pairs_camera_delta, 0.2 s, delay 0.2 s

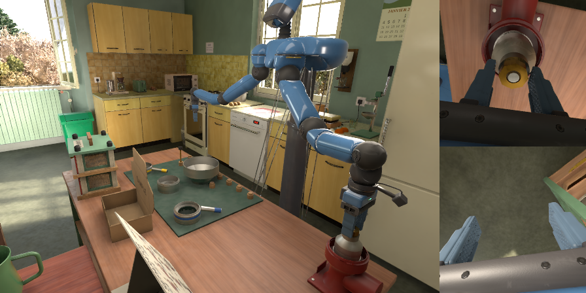R -206 -234 2135, -2 94 34, 15 33 -93, 94. L 379 233 725, -2 94 33, -80 18 -56, 46. Base. Camera 1453, 2 -94 -34

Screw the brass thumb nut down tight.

R: position x=+0 y=+0 z=+0 | L: position x=+0 y=+0 z=+0 rotation rx=+0.9 ry=-45.2 rz=-16.1 | base forward=+0 left=+0 turn_left=+0.0
